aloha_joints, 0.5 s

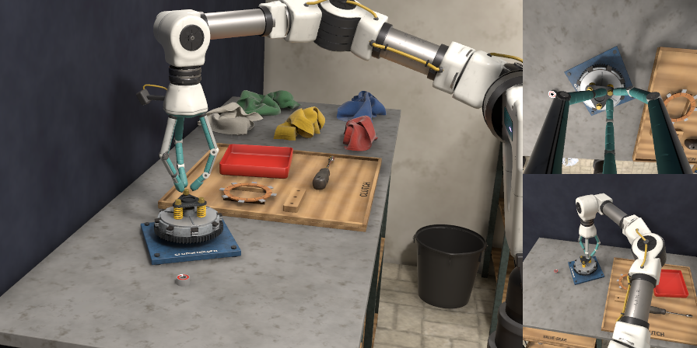R joints 116 15 -110 58 -67 88 -24, 674 -17 115, 0 0 -100, -45 -89 0, 15, tips 0 -14 200, 12 7 200, -12 7 199. Torso joints 257. Base. Camera 274 1241 609, 18 -92 -34, -98 -20 2
[2.028, 0.253, -1.921, 1.009, -1.161, 1.531, -0.411, 0.09, 0.000, -0.014, 0.200, 0.012, 0.007, 0.200, -0.012, 0.007, 0.199, 0.257, 0.000, 0.000, 0.000]

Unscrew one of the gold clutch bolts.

[2.049, 0.246, -2.001, 1.021, -1.098, 1.478, 0.300, 0.09, 0.000, -0.014, 0.200, 0.012, 0.007, 0.200, -0.011, 0.006, 0.199, 0.259, 0.000, 0.000, 0.000]
